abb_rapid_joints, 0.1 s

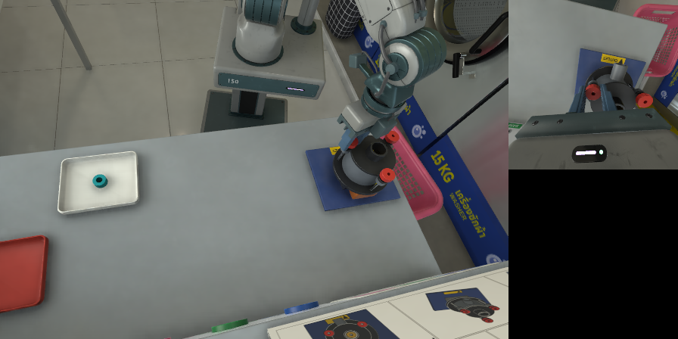R joints 6 21 40 103 -15 61 -173, 485 205 955, 1 0 -100, -53 85 0, 26. Torso joints 415. Camera 844 -38 1463, -46 7 -88, -6 99 11
MoveAbsJ [6.2,20.7,39.9,102.7,-15.0,61.4,-172.6], vmax, fine, tool0;
g_MoveTo 26.2;
Set_torso [415.4];

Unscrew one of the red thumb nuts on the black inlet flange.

g_MoveTo 41.2;
